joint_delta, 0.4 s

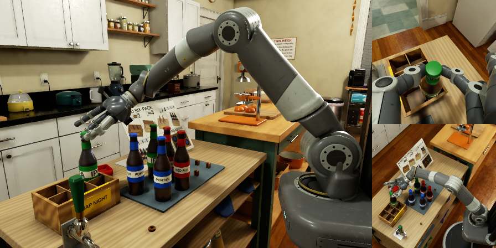R joints 0 34 -26 89 61 67 -32, 798 -56 238, 63 50 -59, 62 -79 0, 19, tips 0 -24 175, 30 99 175, 0 19 178, -30 99 175. Torso joints 670. Base. Camera 279 697 475, 22 -95 -23, -98 -22 -1

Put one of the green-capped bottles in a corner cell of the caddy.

R503508506507513493485486t500502499i500500500m500496499r500500500 B500500500
